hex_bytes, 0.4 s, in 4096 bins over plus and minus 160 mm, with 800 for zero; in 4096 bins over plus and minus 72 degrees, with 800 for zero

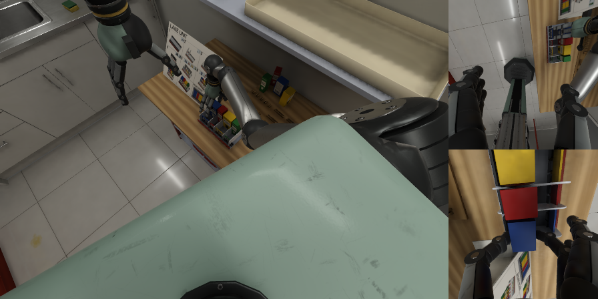R -47 710 576, -2 100 -2, -71 -3 -71, 36, tips 0 -28 145, 23 79 145, 0 25 146, -23 81 144. L -189 317 327, 0 100 0, 86 0 52, 126, tips 0 76 145, 23 -74 147, 0 -74 147, -23 -74 147. Base. Head -31 66. Camera 820, 0 91 40, 100 0 0

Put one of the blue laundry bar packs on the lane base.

800800800800800800B5080070584B8008067FE8009768808008008008057FE802800800800000800800800800800800800800800800800800800800800800800
